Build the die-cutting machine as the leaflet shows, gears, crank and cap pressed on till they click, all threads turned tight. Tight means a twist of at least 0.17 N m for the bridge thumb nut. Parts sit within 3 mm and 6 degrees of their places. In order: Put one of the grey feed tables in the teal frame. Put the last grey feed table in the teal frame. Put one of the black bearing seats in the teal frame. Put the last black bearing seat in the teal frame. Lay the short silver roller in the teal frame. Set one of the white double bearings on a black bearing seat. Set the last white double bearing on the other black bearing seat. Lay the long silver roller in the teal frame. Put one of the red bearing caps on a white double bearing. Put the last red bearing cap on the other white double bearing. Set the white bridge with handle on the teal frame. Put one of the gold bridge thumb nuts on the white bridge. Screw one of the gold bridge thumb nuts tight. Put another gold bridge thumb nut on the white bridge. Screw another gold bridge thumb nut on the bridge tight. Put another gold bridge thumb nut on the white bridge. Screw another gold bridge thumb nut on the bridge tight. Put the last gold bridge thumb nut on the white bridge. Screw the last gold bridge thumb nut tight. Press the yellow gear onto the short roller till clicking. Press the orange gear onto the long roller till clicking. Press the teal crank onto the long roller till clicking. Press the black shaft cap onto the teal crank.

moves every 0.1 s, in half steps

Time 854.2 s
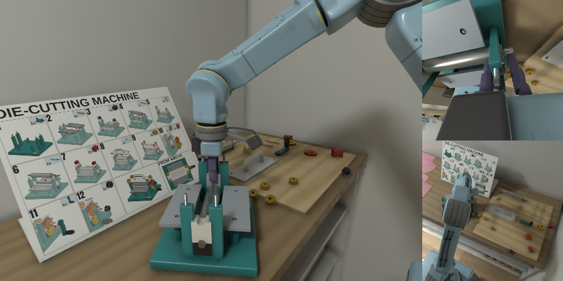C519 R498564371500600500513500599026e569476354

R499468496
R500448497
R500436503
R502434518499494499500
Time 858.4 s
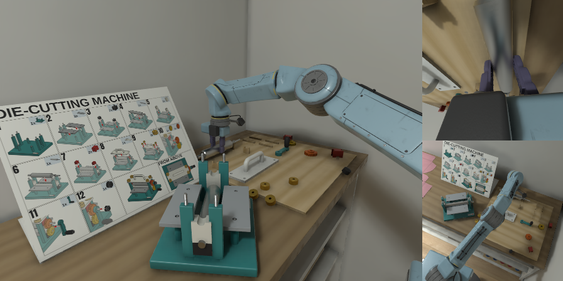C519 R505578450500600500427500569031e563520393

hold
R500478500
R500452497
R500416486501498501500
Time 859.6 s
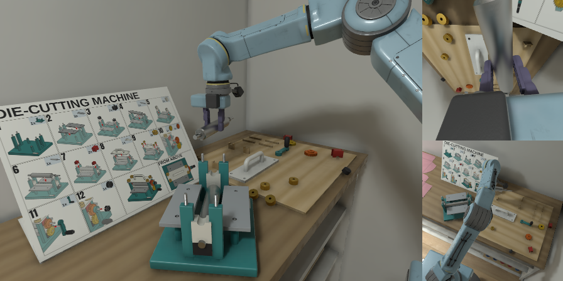C519 R503546408500600501411500547031e574486373

R492464377499478501500
R491464378499478501500
R492464380500478503500
R493464378500478503500
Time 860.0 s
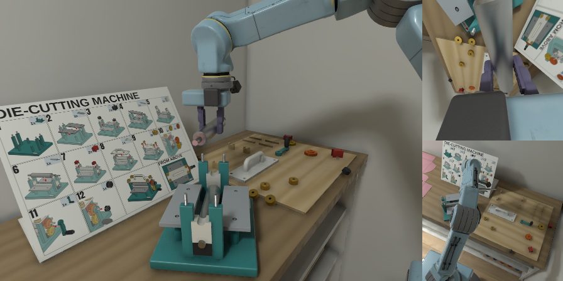C519 R502540381500600500405500531031e578475360

R492470380500478503500
R492484386500478500500e505478460
R492502400500480500500e500488472
R495530428499486501500
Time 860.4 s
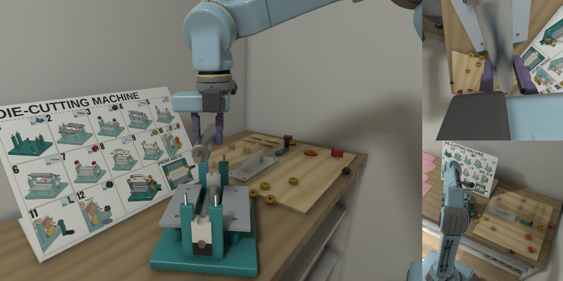C519 R500540358500600500401500515031e579470351

R497550449499492501500
R498554476499496501500
R499546493
R500524500500500503500
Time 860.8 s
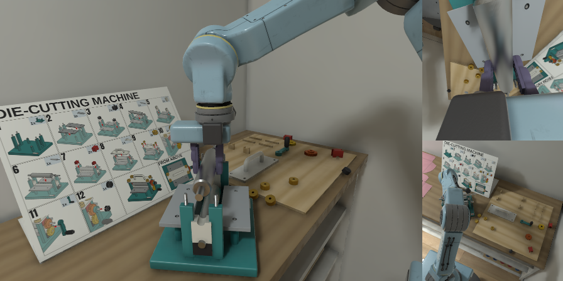C519 R500552353500600500401500513031e576471352

hold
hold
hold
R500494500
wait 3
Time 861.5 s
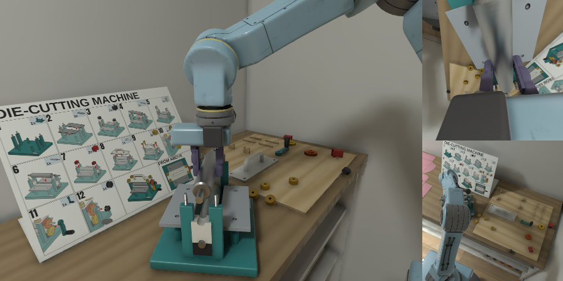C519 R500552353500600500401500513031e576472352

R500498500
R500502500
R500504500501500501500
R501502499
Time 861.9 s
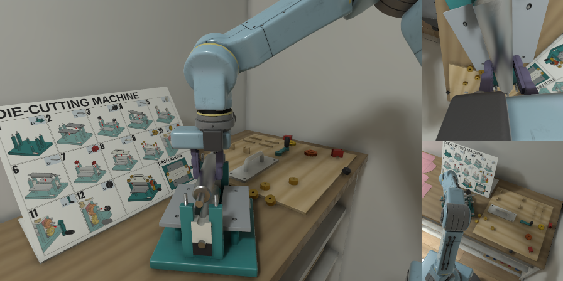C519 R500554353500600500401500513031e576472353

R501502499
R501504499
R500504500
R499502499
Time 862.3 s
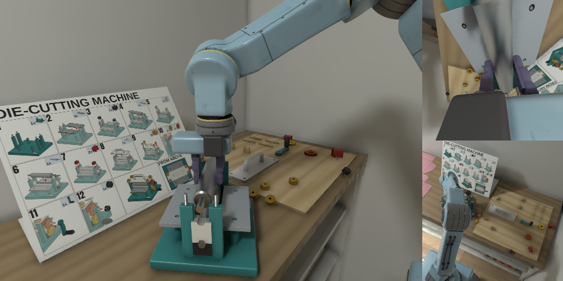C519 R500556353500600500401500513031e575472353

R500502497
R501504499
R500502500
R500502500
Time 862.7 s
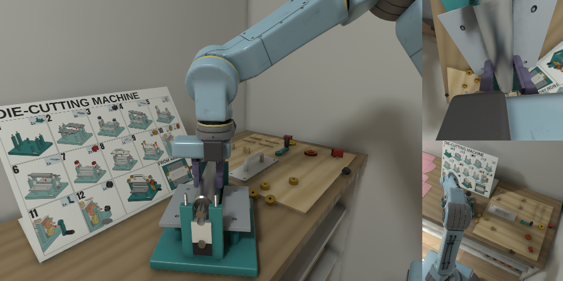C519 R500559353500600500401500513031e574473354

R501502499
R501502499
R500502500
R500502500
